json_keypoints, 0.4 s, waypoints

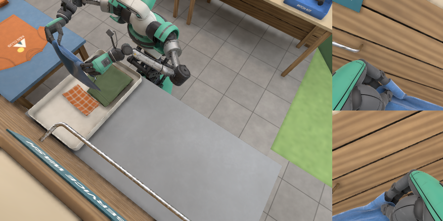R 591 -82 463, 46 78 -42, 89 -41 21, 0, tips 15 45 122, 20 54 125, 5 53 124, -12 48 122, -28 50 109. L 590 116 466, 48 -78 -41, -88 -42 -22, 0, tips 15 -52 119, 23 -56 126, 3 -52 124, -13 -49 122, -28 -51 110. Base. Camera 797 759 1234, -34 -22 -91, -65 76 6
{"right": {"points": [535.2, -176.0, 513.1, 581.9, -78.3, 460.5, 599.6, -86.5, 464.7], "thumb": [14.9, 45.1, 122.1], "index": [20.2, 54.2, 125.5], "middle": [5.2, 52.6, 124.3], "ring": [-12.5, 48.0, 121.8], "little": [-28.0, 50.5, 109.5]}, "left": {"points": [532.1, 209.1, 515.2, 580.8, 111.9, 463.5, 598.4, 120.3, 468.0], "thumb": [15.5, -52.0, 119.0], "index": [22.8, -56.5, 125.6], "middle": [3.1, -52.0, 123.6], "ring": [-12.7, -49.0, 121.6], "little": [-27.6, -51.0, 109.5]}, "base": [0.0, 0.0, 0.000]}

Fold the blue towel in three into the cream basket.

{"right": {"points": [535.4, -176.9, 513.4, 582.1, -79.2, 460.8, 599.9, -87.5, 465.0], "thumb": [20.5, 76.8, 103.1], "index": [19.6, 32.3, 115.0], "middle": [4.8, 43.8, 120.0], "ring": [-12.5, 47.9, 121.8], "little": [-28.0, 50.4, 109.5]}, "left": {"points": [532.1, 209.3, 515.9, 580.6, 112.1, 464.2, 598.2, 120.5, 468.6], "thumb": [20.3, -74.4, 104.1], "index": [19.4, -34.2, 115.1], "middle": [4.4, -44.0, 119.5], "little": [-27.6, -50.9, 109.5]}, "base": [0.0, -0.1, 0.000]}
